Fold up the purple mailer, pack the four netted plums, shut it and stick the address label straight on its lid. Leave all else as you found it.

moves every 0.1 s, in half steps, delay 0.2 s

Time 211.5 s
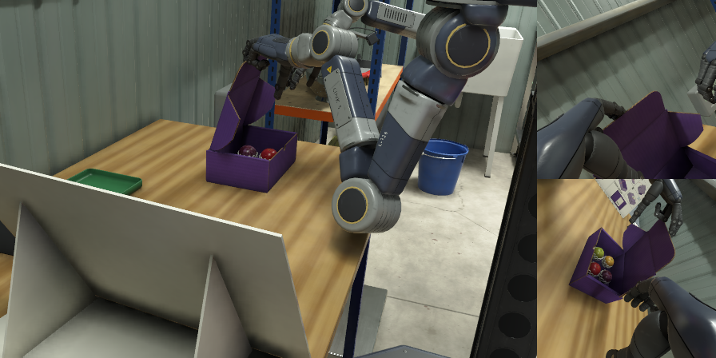C523 R525582609467594510442488420073t515503624i521591625m504590625r487591622l473591608e628552638 L502566554467580550559559444094t515508624i524398625m507399626r490460566l478461559e546600466

L527560491i499509502
L513570495i499510502
L500574500i499510502
L492566501i499508501m500502500r501500500
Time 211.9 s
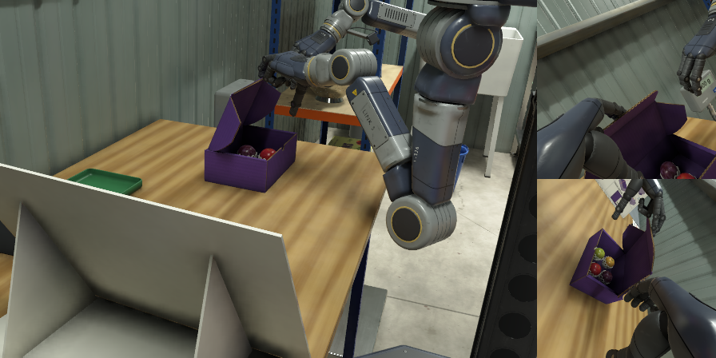C523 R525582609467594510442488420073t515503624i521591625m504590625r487591622l473591608e628552638 L509575551467580551558559445096t515508624i524397625m507397625r489460566l478461559e570605466

L494544500i499504501
Li500496499m499506501
Li501493499m499508501
Lm498508501
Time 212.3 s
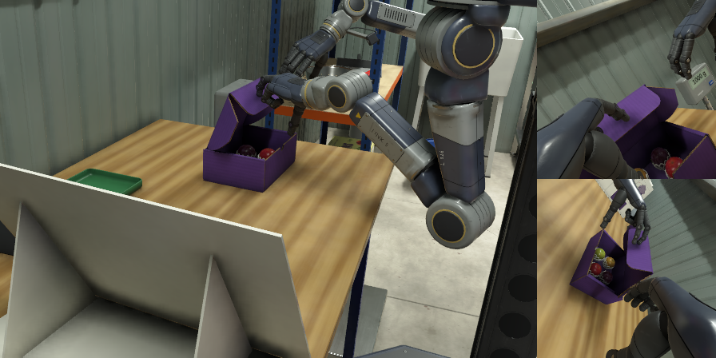C523 R525582609467594510442488420073t515503624i521591625m504590625r487591622l473591608e628552638 L509585552467580550558559444093t515507624i523406627m507394624r490460566l478461559e588604469

L499506498m498508501
Li500499500m498507501
R499498496497502499500t500501500i500499500r500499500l500501500 L499492496
R488496496492508497500 L497460497m499505501
